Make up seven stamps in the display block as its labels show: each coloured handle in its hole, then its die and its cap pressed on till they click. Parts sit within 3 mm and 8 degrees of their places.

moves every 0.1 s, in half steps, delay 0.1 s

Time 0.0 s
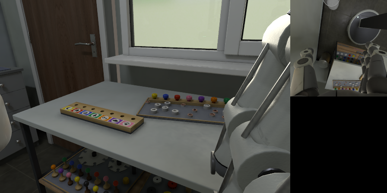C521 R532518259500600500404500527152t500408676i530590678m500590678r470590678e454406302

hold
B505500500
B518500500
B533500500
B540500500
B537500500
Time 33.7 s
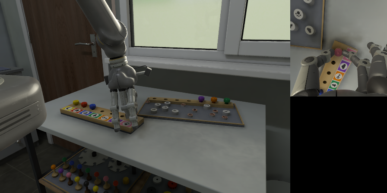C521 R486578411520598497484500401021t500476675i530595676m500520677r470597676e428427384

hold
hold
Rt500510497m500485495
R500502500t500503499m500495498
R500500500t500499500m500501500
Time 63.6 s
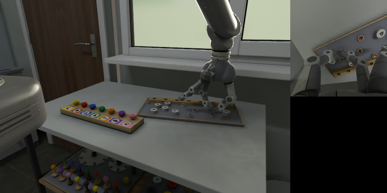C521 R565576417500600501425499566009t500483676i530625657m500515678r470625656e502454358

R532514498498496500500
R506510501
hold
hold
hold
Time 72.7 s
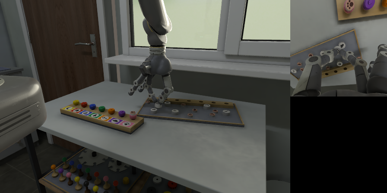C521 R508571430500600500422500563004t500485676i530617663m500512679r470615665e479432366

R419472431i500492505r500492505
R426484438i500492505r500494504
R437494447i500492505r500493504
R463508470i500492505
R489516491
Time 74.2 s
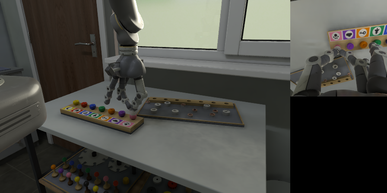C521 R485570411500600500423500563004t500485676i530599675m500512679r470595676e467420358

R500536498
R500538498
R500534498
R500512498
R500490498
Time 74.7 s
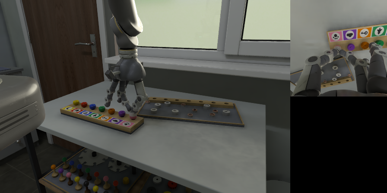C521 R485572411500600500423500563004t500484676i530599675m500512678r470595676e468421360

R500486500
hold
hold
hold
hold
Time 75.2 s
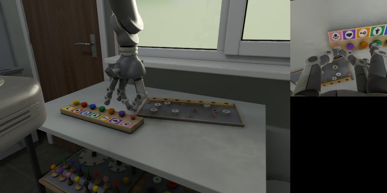C521 R485570412500600500423500563004t500484676i530599675m500512678r470595676e467420358

R500506498t500533481m500452465
R500514500t500526487i500506496m500462476r500507496
Rt500511496i500514491m500484492r500517491
Rt500499500i500522485m500502499r500527482
R500500500t500498500i500519486m500504500
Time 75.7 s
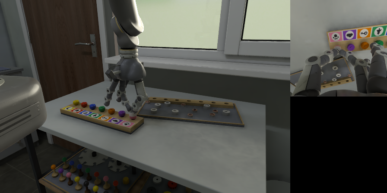C521 R485572411500600500423500563004t500484676i530608670m500512678r470607670e468421359

R500496500t500497500i500513490m500505500r500513489
R500484500
R506474501500498500500t500499500m500501500
R531478509500490500500
R562490523500482500500
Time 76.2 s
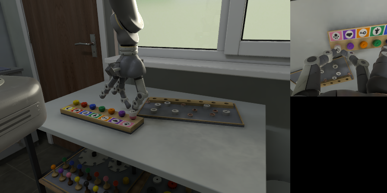C521 R486568412500600500421500562011t500482676i530625657m500516678r470624657e468419357

R587504532500478500500
R601512535500474500500
R605514536500470500500
R605516538500470500500
R605518538500472498500
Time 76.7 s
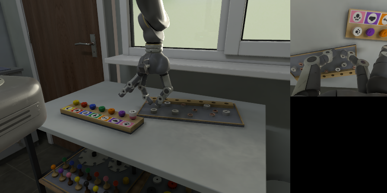C521 R512569421499600499409500541011t500482676i530625657m500516678r470624657e484432359

R603520535502472498500
R603522535502472498500
R601522535502472498500
R589522534500474498500
R572522526500478498500
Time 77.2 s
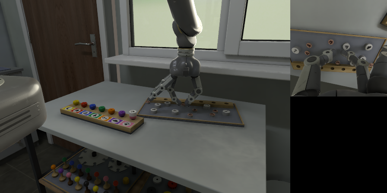C521 R538575430499600500402499517011t500482676i530625657m500516678r470624657e496447362

R539520514
R511514505
R498506502
hold
hold
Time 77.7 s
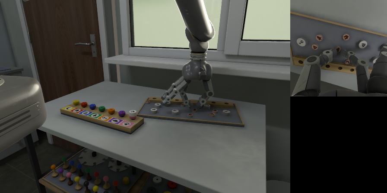C521 R547579433500600500400500508011t500482676i530625657m500516678r470624657e500457365

R500500500
Rt500504500m500496500
R498508500t500505500m500495500
R498516500
R498512500t500505500m500495500
Rt500505500m500495500
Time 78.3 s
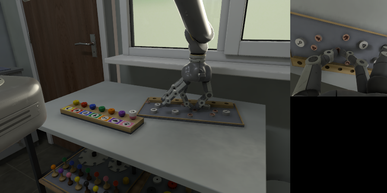C521 R547581433500600500400500508003t500486676i530625657m500512678r470624657e500458365

hold
Rt500506498i500499501m500490496r500499501
Rt500518490i500496504m500471483r500496504
R500500500t500529482i500492507m500455468r500493506
R500490500t500533479i500491507m500451463r500492506
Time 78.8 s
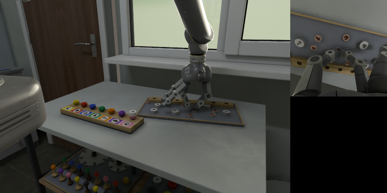C521 R547581433500600500400500508000t500489676i530623659m500509679r470623659e500458365

R496476498i500492507r500492506
R475474493i500492506r500492506
R449480488i500492505r500492505
R421482483500498500500i500492505r500492505
R402478479i500493504r500492505
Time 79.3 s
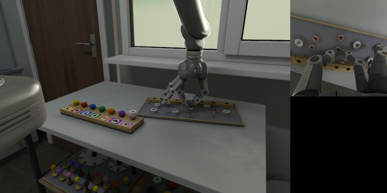C521 R540576432500600500400500508000t500489676i530609669m500509679r470610668e496448363

R392478476i500492504r500492505
R392480476i500493504r500492505e460440483
R392484476i500493503r500492504
R392484474i500494503r500494503
R392486476
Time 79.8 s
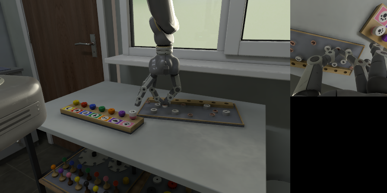C521 R510571425501600500400501507000t500489676i530598675m500509679r470598675e483431359

R392486476
R392490476
R396492476
R414498480
R435504487
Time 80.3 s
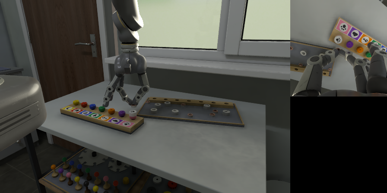C521 R483568419501600500400501507000t500489676i530595676m500509679r470596676e471422358

R467512492
R490516499
R500512500
hold
hold
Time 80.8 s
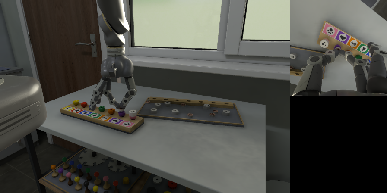C521 R474571417500600500400500507000t500489676i530595676m500509679r470596676e468421360

R502502500
R502506500
R502512500
R500520500
R500526500
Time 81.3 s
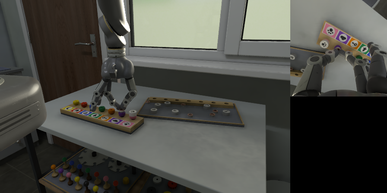C521 R475572417500600500400500507000t500489676i530595676m500509679r470596676e469422361

R500538500
R500538498
R500536498
R500512498
R500490498
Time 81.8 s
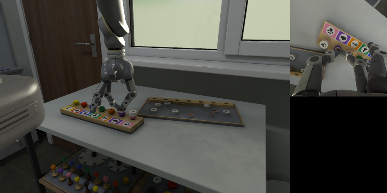C521 R474573417501600500400501507000t500488675i530595676m500509678r470596676e468422361

R500486498
R500488498
hold
hold
hold
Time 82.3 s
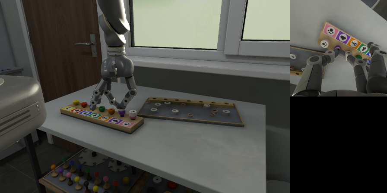C521 R475571417500600500400500507000t500488675i530595676m500509678r470596676e468421360

R500508500t500532480m500452464r500499500
R500514500t500524487i500507496m500463476r500507496
R500510500t500506496i500517491m500487492r500517491
Rt500493500i500521487m500506499r500527483
R500498500t500491501i500518488m500510500r500522485
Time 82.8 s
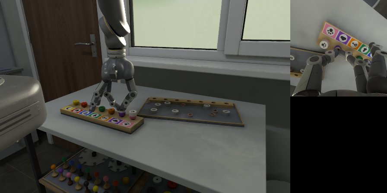C521 R475572417500600500400500507000t500488675i530607671m500509678r470607670e469422361

R500496500t500490501i500512491m500512501r500511491
R500484500t500495501i500509492m500507501r500505495
R504474502m500501500
R521478510i500503497m500499500r500505496
R544492523i500503497
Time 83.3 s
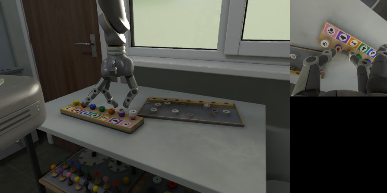C521 R475569417500600500400500507016t500479676i530621660m500519678r470620661e468420359

R569508534i500503497
R584518541i500503497
R592524544i500503497
R588528544i500503497
R570528536
